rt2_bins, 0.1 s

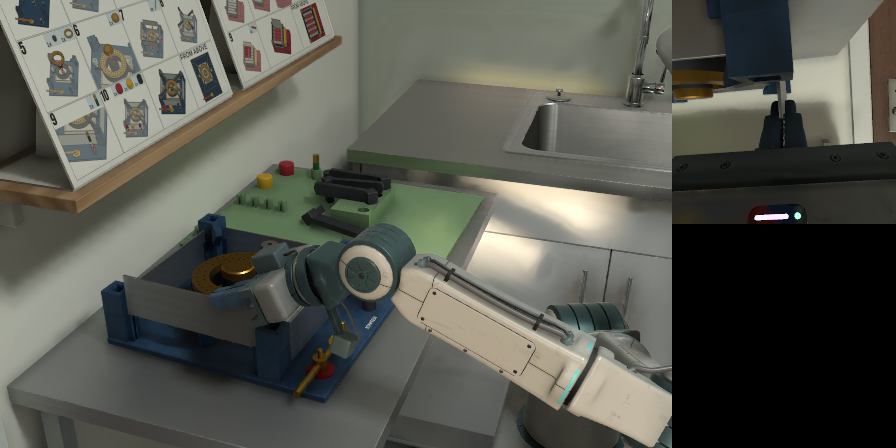R 483 311 114, 91 -7 -42, 8 100 0, 2. Base. Camera 57 1060 623, 31 -85 -43, -94 -34 -1

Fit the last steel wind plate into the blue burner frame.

0 129 128 122 128 128 128 255 128 128 128
